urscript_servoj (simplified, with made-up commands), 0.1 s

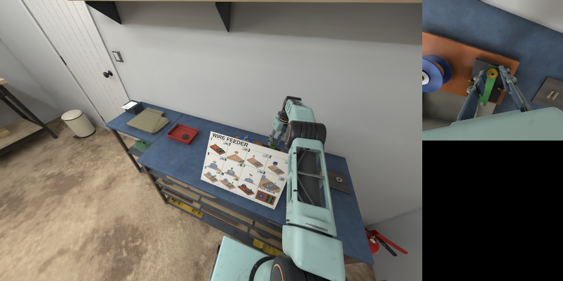R joints -4 74 -7 35 7 72 -30, 730 25 890, 1 0 -100, 50 -86 0, 37. Torso joints 404. Base. Camera -5 165 1542, 65 26 -71, 37 -93 0
servoj([-0.0711, 1.2870, -0.1208, 0.6041, 0.1211, 1.2482, -0.5264])
rq_move(187)
set_torso([0.404])
set_base([0.000, 0.000, 0.0000])

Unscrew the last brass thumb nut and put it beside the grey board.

servoj([-0.0849, 1.2940, -0.1792, 0.5948, 0.1862, 1.2578, -0.0764])
